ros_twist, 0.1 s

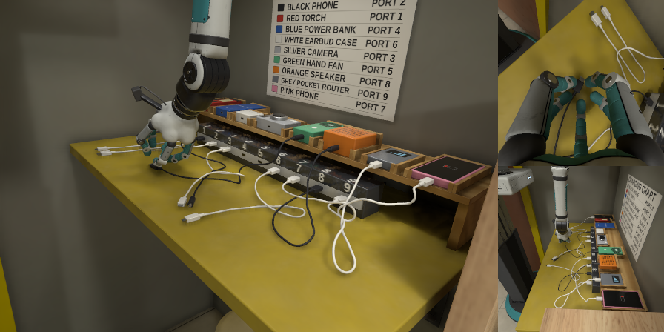R 371 38 48, -10 63 -77, 98 -9 -20, 33, tips 0 -24 146, 23 -8 147, 14 20 146, -14 20 146, -23 -7 147. Base. Camera 27 -681 300, 62 71 -34, 77 -64 5

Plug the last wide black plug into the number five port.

twist: {linear: {x: 0.006, y: 0.028, z: -0.045}, angular: {x: 0.00, y: 0.01, z: 0.03}}
gripper: {position: 0.032}
thumb: {thumb_x: 0.000, thumb_y: 0.000, thumb_z: 0.000}
index: {index_x: 0.000, index_y: 0.000, index_z: 0.000}
middle: {middle_x: 0.000, middle_y: 0.000, middle_z: 0.000}
ring: {ring_x: 0.000, ring_y: 0.000, ring_z: 0.000}
little: {little_x: 0.000, little_y: 0.000, little_z: 0.000}
cmd_vel: {linear: {x: 0.000, y: 0.000}, angular: {z: 0.00}}
